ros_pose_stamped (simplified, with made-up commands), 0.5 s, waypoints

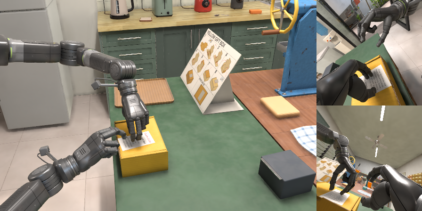R 440 -110 151, 78 46 -42, 47 2 88, 50, tips 15 14 124, 24 80 125, 7 79 125, -10 40 66, -21 40 59. L 498 3 101, 0 0 -100, -21 98 0, 30, tips 15 -24 124, 24 -69 125, 6 -70 125, -10 -40 66, -21 -39 60. Base. Camera 440 -851 688, 15 86 -49, 98 -19 -3
right_pose: {position: {x: 0.4401, y: -0.1099, z: 0.1514}, orientation: {x: 0.499, y: 0.681, z: 0.492, w: 0.214}}
right_gripper: {position: 0.0499}
right_thumb: {thumb_x: 0.0147, thumb_y: 0.0144, thumb_z: 0.1244}
right_index: {index_x: 0.0240, index_y: 0.0795, index_z: 0.1250}
right_middle: {middle_x: 0.0066, middle_y: 0.0791, middle_z: 0.1253}
right_ring: {ring_x: -0.0102, ring_y: 0.0402, ring_z: 0.0662}
right_little: {little_x: -0.0215, little_y: 0.0395, little_z: 0.0594}
left_pose: {position: {x: 0.4982, y: 0.0035, z: 0.1013}, orientation: {x: -0.107, y: 0.994, z: 0.001, w: 0.001}}
left_gripper: {position: 0.0302}
left_thumb: {thumb_x: 0.0150, thumb_y: -0.0244, thumb_z: 0.1243}
left_index: {index_x: 0.0235, index_y: -0.0694, index_z: 0.1253}
left_middle: {middle_x: 0.0063, middle_y: -0.0697, middle_z: 0.1252}
left_ring: {ring_x: -0.0097, ring_y: -0.0401, ring_z: 0.0662}
left_little: {little_x: -0.0214, little_y: -0.0391, little_z: 0.0596}
base: {forward: 0.0000, left: 0.0000, turn_left: 0.000}

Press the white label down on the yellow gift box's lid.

right_pose: {position: {x: 0.4400, y: -0.1093, z: 0.1519}, orientation: {x: 0.499, y: 0.681, z: 0.492, w: 0.215}}
right_gripper: {position: 0.0505}
right_thumb: {thumb_x: 0.0146, thumb_y: 0.0144, thumb_z: 0.1244}
right_index: {index_x: 0.0240, index_y: 0.0796, index_z: 0.1250}
right_middle: {middle_x: 0.0065, middle_y: 0.0791, middle_z: 0.1253}
right_ring: {ring_x: -0.0103, ring_y: 0.0404, ring_z: 0.0655}
right_little: {little_x: -0.0211, little_y: 0.0396, little_z: 0.0595}
left_pose: {position: {x: 0.4919, y: 0.0027, z: 0.0853}, orientation: {x: -0.108, y: 0.994, z: -0.001, w: -0.004}}
left_gripper: {position: 0.0304}
left_thumb: {thumb_x: 0.0151, thumb_y: -0.0245, thumb_z: 0.1243}
left_index: {index_x: 0.0238, index_y: -0.0696, index_z: 0.1255}
left_middle: {middle_x: 0.0064, middle_y: -0.0693, middle_z: 0.1256}
left_ring: {ring_x: -0.0100, ring_y: -0.0407, ring_z: 0.0654}
left_little: {little_x: -0.0211, little_y: -0.0391, little_z: 0.0602}
base: {forward: 0.0001, left: 0.0004, turn_left: 0.000}
